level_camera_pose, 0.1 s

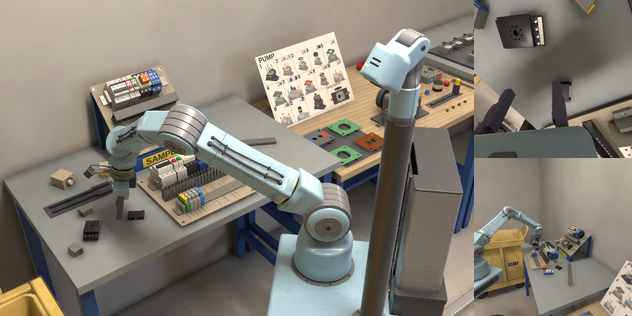R -375 1025 1323, -19 97 -15, -20 11 97, 65. Base. Camera 1089, -2 55 83, 100 3 0
R406756581481597485480511597065 B500500500

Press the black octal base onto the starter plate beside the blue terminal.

R397758577491599492488507599065
